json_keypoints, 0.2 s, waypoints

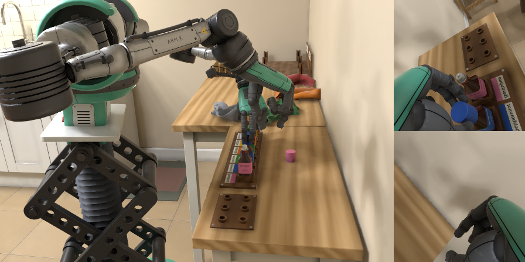R 404 -330 253, 0 1 -100, 100 0 0, 11, tips 15 29 124, 15 65 126, 6 44 74, -10 40 66, -21 39 60. L 414 -42 113, -1 0 -100, 5 100 0, 24, tips 16 -26 124, 24 -65 125, 6 -65 126, -10 -41 64, -21 -39 57. Camera 199 -1050 524, 7 93 -35, 99 -10 -7
{"right": {"points": [403.8, -330.3, 373.2, 388.4, -329.5, 253.2, 419.2, -329.7, 253.2], "thumb": [15.3, 28.8, 124.3], "index": [15.3, 65.5, 125.7], "middle": [6.2, 43.6, 74.0], "ring": [-10.1, 40.2, 65.9], "little": [-21.2, 38.8, 59.6]}, "left": {"points": [414.9, -42.0, 233.0, 415.1, -19.8, 113.1, 413.1, -63.3, 112.9], "thumb": [15.6, -26.4, 124.1], "index": [24.0, -65.1, 124.9], "middle": [6.0, -64.8, 125.5], "ring": [-10.3, -40.8, 63.5], "little": [-21.3, -39.3, 57.3]}}

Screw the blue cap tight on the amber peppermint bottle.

{"right": {"points": [403.9, -330.3, 373.1, 388.8, -329.5, 253.1, 418.9, -329.6, 253.1], "thumb": [15.2, 28.9, 124.3], "index": [14.7, 65.2, 124.9], "middle": [6.1, 43.7, 74.1], "ring": [-10.1, 40.2, 66.1], "little": [-20.8, 38.8, 59.6]}, "left": {"points": [414.0, -42.5, 232.9, 421.4, -23.3, 113.0, 405.3, -60.1, 112.8], "thumb": [15.1, -28.9, 123.6], "index": [23.8, -63.7, 124.6], "middle": [6.0, -64.2, 124.7], "ring": [-10.5, -41.0, 63.4], "little": [-21.0, -39.3, 57.1]}}
